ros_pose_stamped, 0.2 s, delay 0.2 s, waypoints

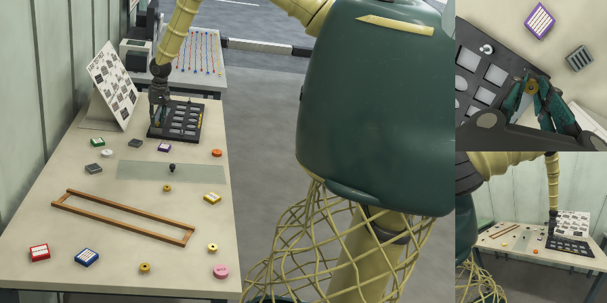R 743 -349 71, 0 1 -100, 89 46 0, 23. Base. Camera 232 1157 835, 12 -87 -48, -97 -20 13
pose: {position: {x: 0.7429, y: -0.3493, z: 0.0715}, orientation: {x: -0.517, y: -0.856, z: -0.003, w: 0.000}}
gripper: {position: 0.0228}
base: {forward: 0.0000, left: 0.0000, turn_left: 0.000}

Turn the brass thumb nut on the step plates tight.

pose: {position: {x: 0.7444, y: -0.3491, z: 0.0728}, orientation: {x: -0.741, y: -0.672, z: -0.001, w: 0.000}}
gripper: {position: 0.0151}
